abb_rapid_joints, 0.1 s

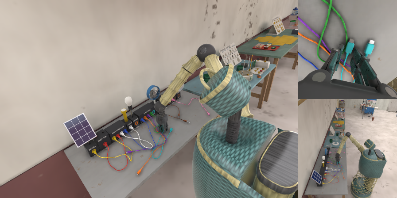R joints 134 24 28 119 -62 -42 131, 638 -148 25, 0 -1 -100, -95 -33 0, 31. Torso joints 546. Base. Camera -154 532 976, 68 -51 -52, -66 -74 -14
MoveAbsJ [133.6,23.9,28.3,118.6,-62.4,-42.1,130.7], vmax, fine, tool0;
g_MoveTo 30.9;
Set_torso [546.1];
Set_base [0.0,0.0,0.0];

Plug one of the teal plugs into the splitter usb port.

MoveAbsJ [133.4,23.9,28.1,118.6,-62.6,-41.9,130.7], vmax, fine, tool0;
g_MoveTo 0.0;
